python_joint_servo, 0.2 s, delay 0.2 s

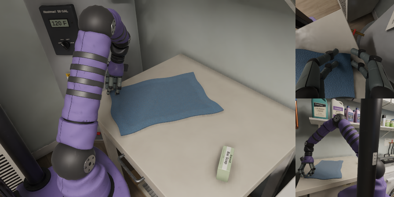R joints -29 36 18 95 8 61 -28, 368 370 922, -32 10 -94, 37 93 -3, 29, tips 18 -22 146, 18 23 146, -18 25 146, -18 -25 146. Torso joints 506. Camera 18 -472 1582, 42 65 -63, 80 -60 -9
arm.servo_j([-0.505, 0.625, 0.313, 1.651, 0.139, 1.060, -0.487])
arm.gripper.move(0.029)
arm.move_thumb(0.018, -0.022, 0.146)
arm.move_index(0.018, 0.023, 0.146)
arm.move_middle(-0.018, 0.025, 0.146)
arm.move_ring(-0.018, -0.025, 0.146)
torso.move(0.506)

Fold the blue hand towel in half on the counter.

arm.servo_j([-0.497, 0.623, 0.315, 1.664, 0.142, 1.050, -0.497])
arm.gripper.move(0.014)
arm.move_thumb(0.018, -0.014, 0.146)
arm.move_index(0.018, 0.015, 0.146)
arm.move_middle(-0.018, 0.017, 0.146)
arm.move_ring(-0.018, -0.020, 0.147)
